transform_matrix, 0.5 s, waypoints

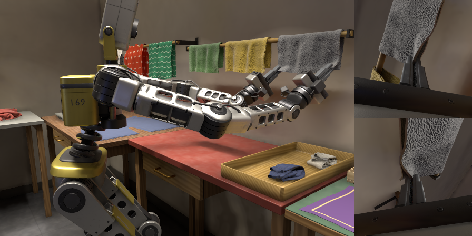R 761 -164 1111, 77 14 63, -64 3 77, 3. L 672 14 1106, 78 4 63, 61 17 -77, 3. Base. Camera 105 -1037 1130, 15 97 -18, 99 -16 -2
right matrix: -0.090 -0.635 0.767 0.761 0.990 0.027 0.139 -0.164 -0.108 0.772 0.627 1.111; gripper: 0.003
left matrix: 0.136 0.613 0.778 0.672 -0.984 0.174 0.036 0.014 -0.113 -0.771 0.627 1.106; gripper: 0.003
base: 0.000 0.000 0.000

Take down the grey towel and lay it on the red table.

right matrix: -0.109 -0.465 0.879 0.718 0.991 0.019 0.133 -0.184 -0.079 0.885 0.459 1.119; gripper: 0.000
left matrix: 0.065 0.453 0.889 0.631 -0.994 0.107 0.019 -0.004 -0.087 -0.885 0.457 1.115; gripper: 0.002
